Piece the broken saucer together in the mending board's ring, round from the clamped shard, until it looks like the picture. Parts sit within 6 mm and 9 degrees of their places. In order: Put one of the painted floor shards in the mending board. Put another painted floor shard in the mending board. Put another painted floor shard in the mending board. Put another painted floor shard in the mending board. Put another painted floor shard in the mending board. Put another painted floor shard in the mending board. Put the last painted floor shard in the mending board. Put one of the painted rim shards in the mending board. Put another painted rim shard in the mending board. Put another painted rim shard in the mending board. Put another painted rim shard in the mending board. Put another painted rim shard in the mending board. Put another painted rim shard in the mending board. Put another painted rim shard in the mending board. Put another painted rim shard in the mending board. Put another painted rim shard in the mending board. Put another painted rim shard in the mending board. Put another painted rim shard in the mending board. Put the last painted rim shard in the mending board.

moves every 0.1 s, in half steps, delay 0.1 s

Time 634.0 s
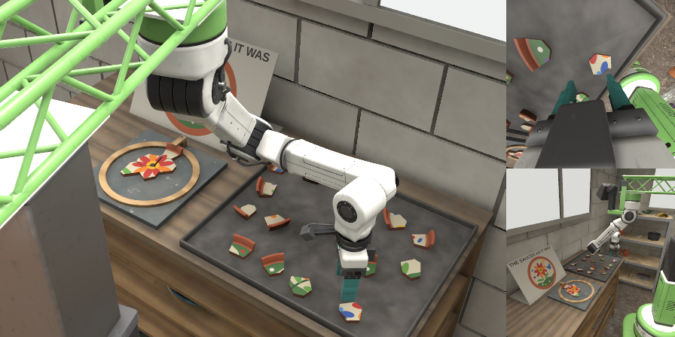C539 R548765475499600500505500400058e495716540

R508534483
R503524495
hold
hold
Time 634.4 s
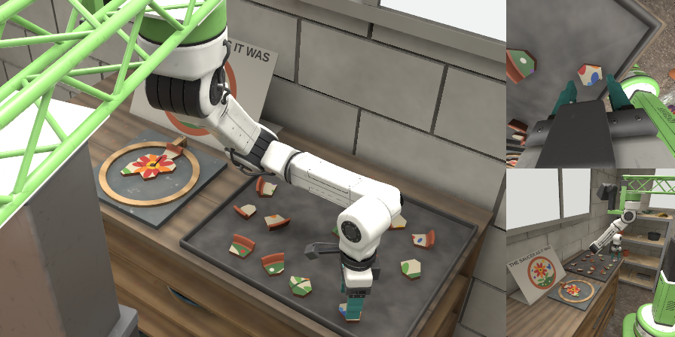C539 R550772471500600500504500400058e498718535

hold
hold
R500510500
R500520500500502500500
R500522498
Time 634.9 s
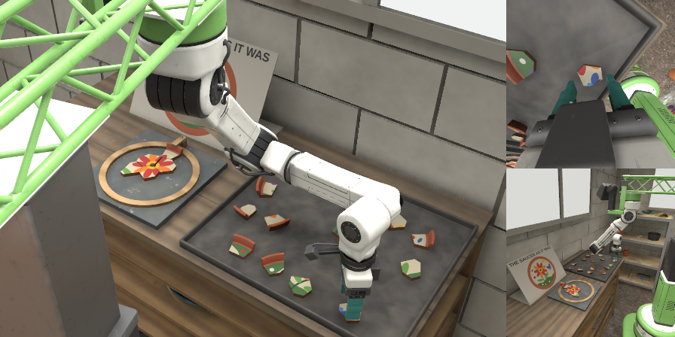C539 R550772471500600500504500400058e498718535

R500520498
R500518500
R500514502
R500512500
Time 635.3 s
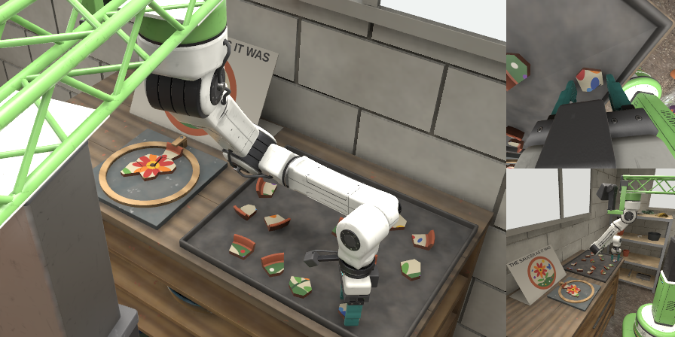C539 R550777471500600500503500400058e497719535

R500510498
hold
hold
R498500500500500500460
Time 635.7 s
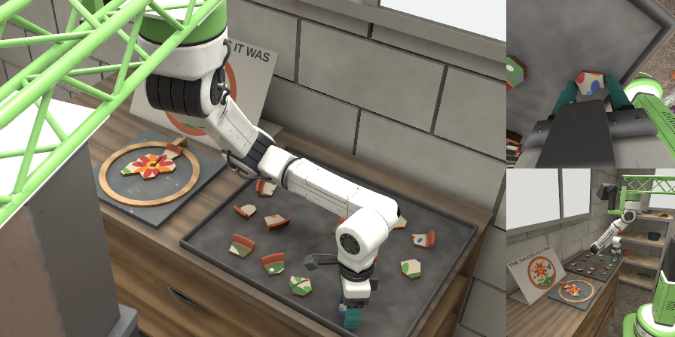C539 R550779470500600500503500400058e496720534

R500500500500500500460
R500498500500500500460
R500498500
hold
R500500500500500500460
R500500500500500500490
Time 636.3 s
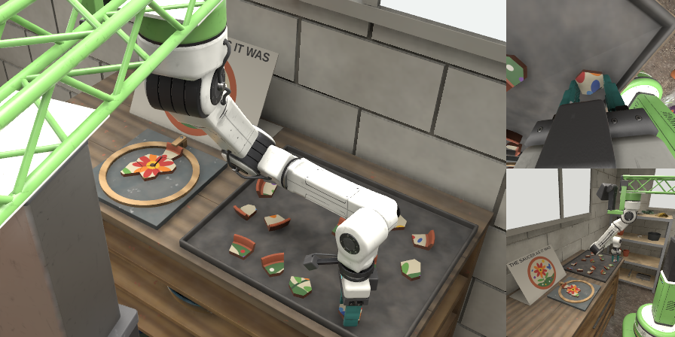C539 R550779470500600500503500400046e496720534

R500500500500500500490
R500500500500500500490
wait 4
R500492500
R500478502
R499454506500498500500
R496436515500494500500
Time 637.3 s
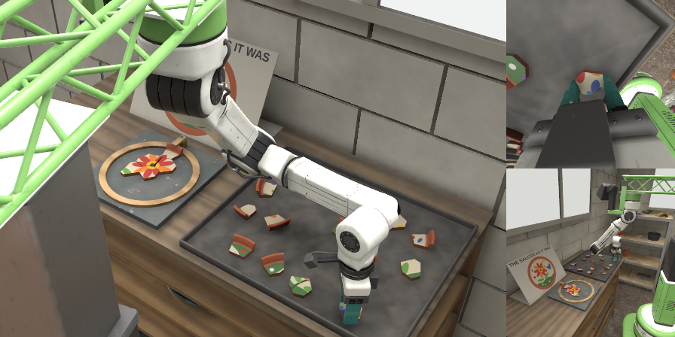C539 R550777471500600500503500400045e497719535

R490436542500484500500
R482446573500474500500e458478546
R472466601500464500500e427476555
R462482616500456502500e402476552
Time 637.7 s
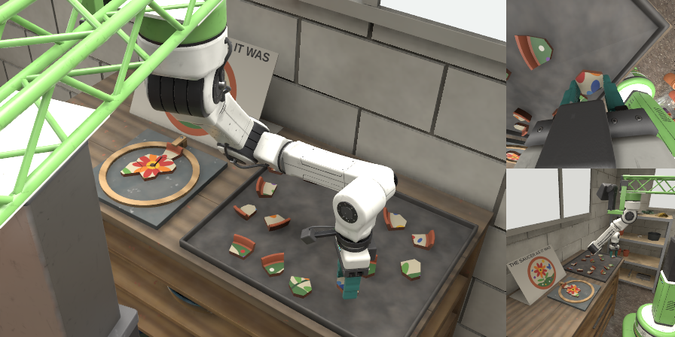C539 R548765477501600500512500401045e492716541

R454490621500454502500
R450492618500452502500
R445494613500452502500
R440494609500452500500
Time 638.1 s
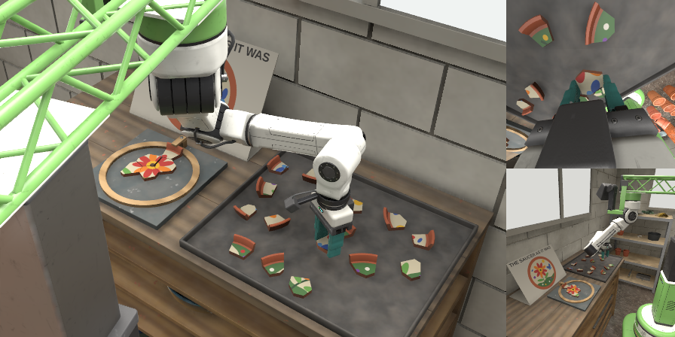C539 R539761505500600500547500412045e469711550

R435494602500454500500
R431496596500454500500
R426498593502452502500
R421498588500452502500e404474475
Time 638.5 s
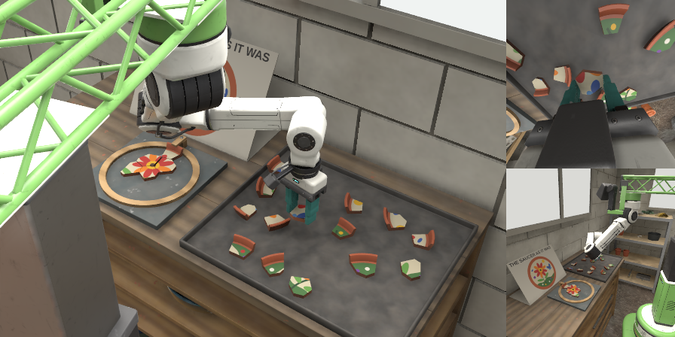C539 R525760528501600499575499434045e444706550

R416498582500452500500e405474467
R412500579500452500500e409476458
R407502573500454502500e416480451
R402502568502454502500e422480446
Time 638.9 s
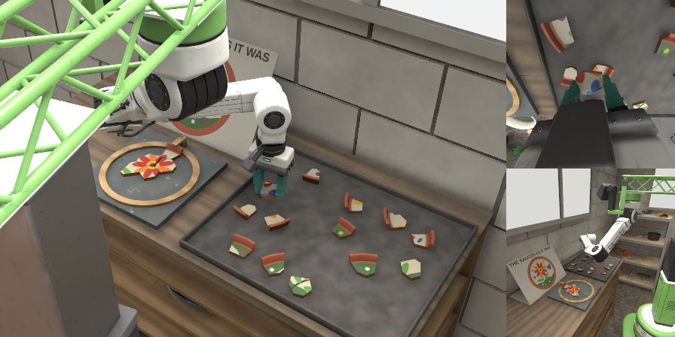C539 R507760546500600500594500465045e424701542

R398502563502452500500e425480440
R393504557500452500500e433482437
R388506552500452500500e440484434
R384506548500452500500e446484433
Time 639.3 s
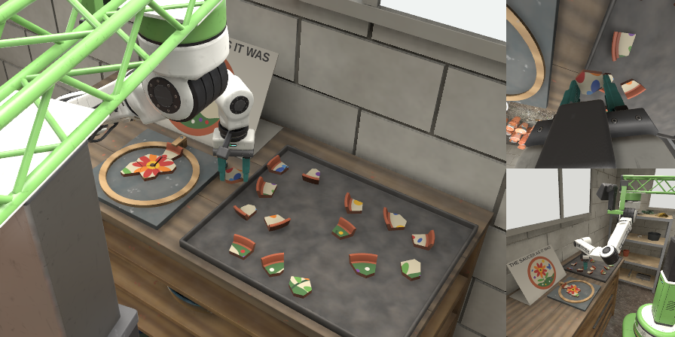C539 R488761558500600500600500495045e408696530

R377506543500452500500e452484432
R378508537500454502500
R387512530500460502500
R404518521500466500500
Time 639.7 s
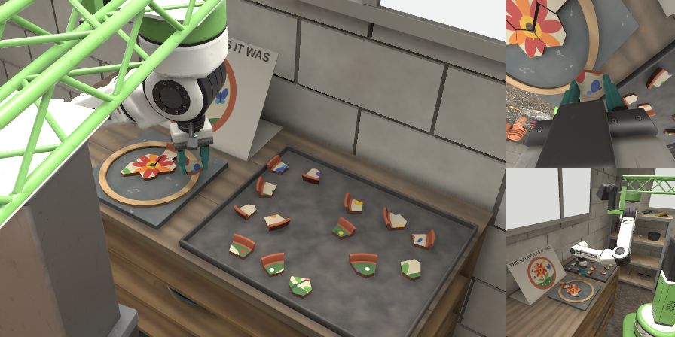C539 R459763569500600500594500535045e397693515

R437530513500478500500
R469540506502490502500
R490536501502496502500
R498522498
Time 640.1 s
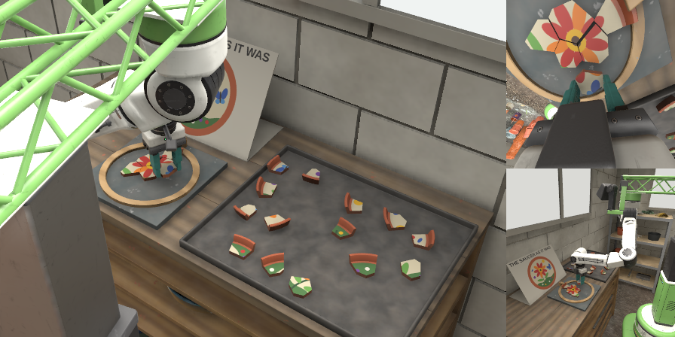C539 R444769573500600500586500551045e395695507

R500510500
hold
hold
hold
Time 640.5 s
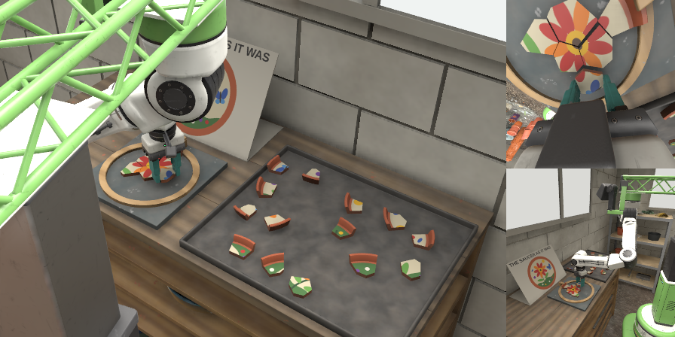C539 R444772573500600500586500551045e396696507

R502500500
R502506500
R502510502
R501510504
R499510504
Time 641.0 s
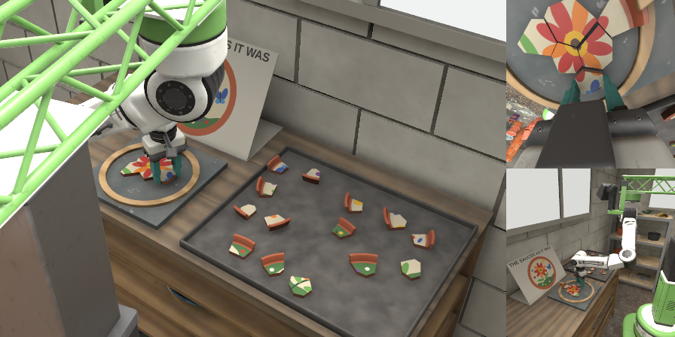C539 R444773573500600500586500552045e397697507

R497510505
R498508502e501496506
R500506502
hold
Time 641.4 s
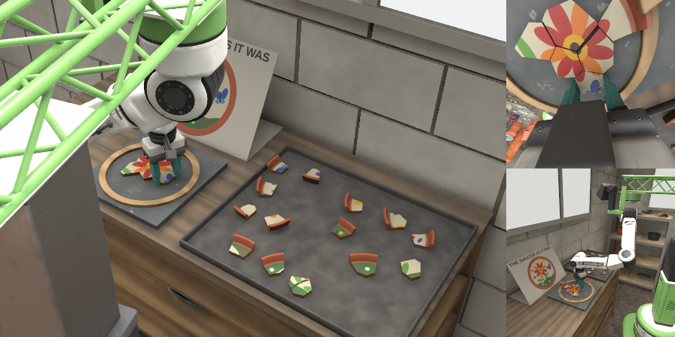C539 R444776574500600500586500551045e397697508

hold
hold
R500500498498500500510
R500500498498500500506
R500500500
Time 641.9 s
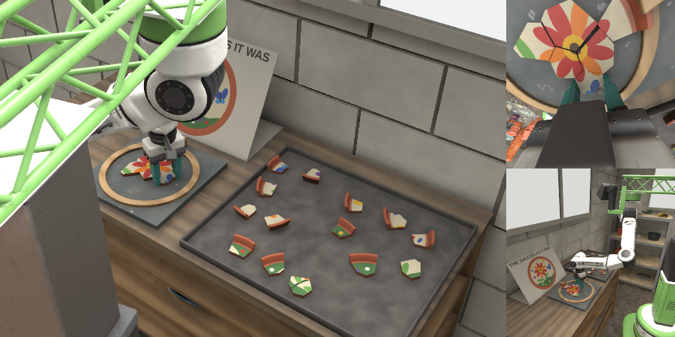C539 R444776574500600500586500551045e397697508

hold
hold
hold
hold
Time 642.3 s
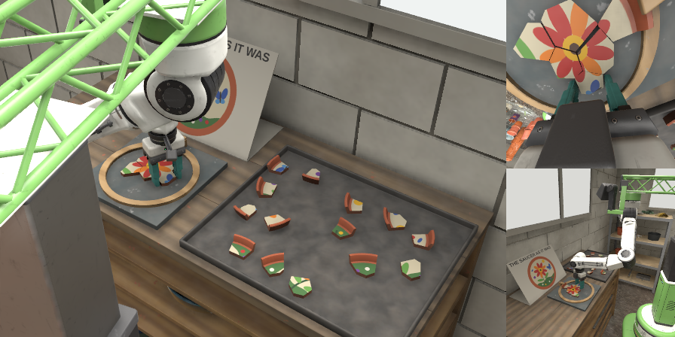C539 R444776574500600500586501551051e397697508

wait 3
R500490500
R500478498500500500512
R507456495
R519438491
